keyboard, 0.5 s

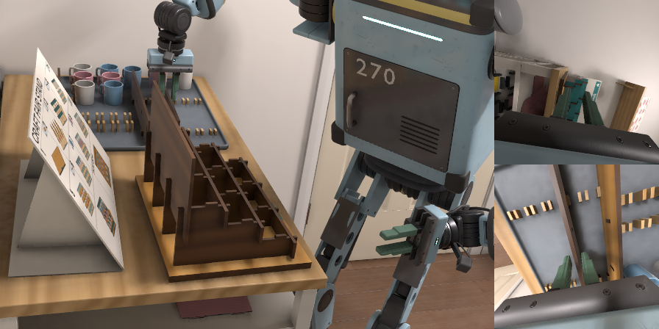R -131 654 1602, 0 100 1, -96 0 -26, 20. L 345 674 1036, -90 -1 -43, 1 -100 1, 24. Base. Camera 724, 5 46 89, 99 -12 0

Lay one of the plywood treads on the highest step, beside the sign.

R> f2 x20
